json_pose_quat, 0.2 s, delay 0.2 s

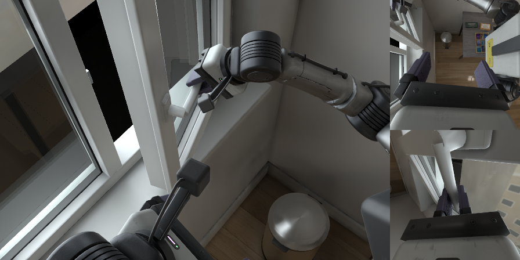R 666 -212 1418, 67 23 -70, 66 25 71, 17. L 390 95 1653, -8 -69 -72, -99 14 -3, 94. Camera 270 218 2167, 37 -38 -85, -76 -64 -4
{"right": {"position": [0.666, -0.212, 1.418], "rotation": [0.225, 0.529, 0.756, 0.311], "gripper": 0.017}, "left": {"position": [0.390, 0.095, 1.653], "rotation": [0.274, 0.603, -0.704, 0.255], "gripper": 0.094}}

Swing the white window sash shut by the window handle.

{"right": {"position": [0.744, -0.186, 1.417], "rotation": [0.255, 0.614, 0.689, 0.288], "gripper": 0.000}, "left": {"position": [0.390, 0.094, 1.653]}}
